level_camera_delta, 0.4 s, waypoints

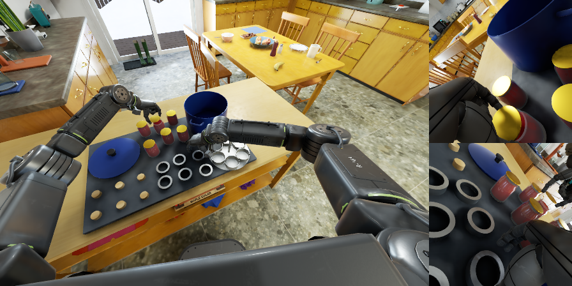R -73 533 365, 0 100 0, -91 0 41, 66, tips 13 0 105, 20 78 106, 5 79 105, -8 33 56, -18 33 50. L -281 474 521, 1 100 0, -54 1 -84, 31, tips 13 -9 105, 12 -68 106, 5 -37 61, -8 -34 54, -18 -33 49. Base. Camera 583, 0 79 62, 100 0 0

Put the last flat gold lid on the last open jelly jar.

R499500499500500500499t500500500i500500500m500501500r500500500l500500500 L502505505501500500498t500498500i500501500m500500501r500500500l500500500 B500500500
